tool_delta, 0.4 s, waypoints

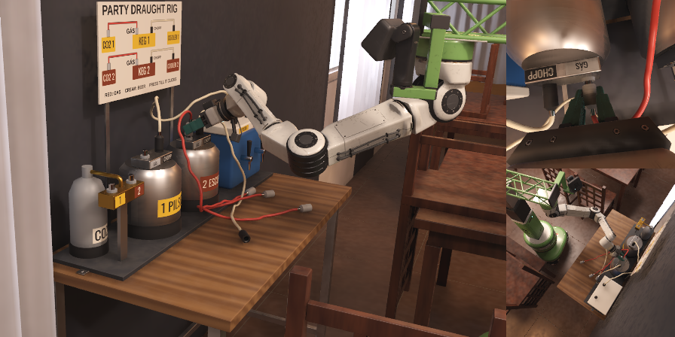R -165 430 1782, -79 52 32, -37 0 -93, 23. Camera 696, 2 29 96, 100 -6 0

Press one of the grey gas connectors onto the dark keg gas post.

R512500505500502501477
